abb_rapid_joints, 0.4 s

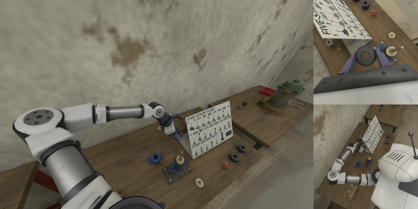R joints -32 106 97 126 62 43 33, 526 -313 235, -23 -52 -82, -91 41 0, 56. Torso joints 670. Base. Camera 247 -38 735, 71 -35 -61, -44 -90 0
MoveAbsJ [-31.8,106.4,97.3,125.7,62.1,43.5,32.6], vmax, fine, tool0;
g_MoveTo 56.0;
Set_torso [670.1];
Set_base [0.0,0.0,0.0];

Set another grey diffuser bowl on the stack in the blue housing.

MoveAbsJ [-38.4,107.9,88.8,137.1,57.5,47.7,34.7], vmax, fine, tool0;
g_MoveTo 46.1;
Set_base [0.0,-0.1,0.0];
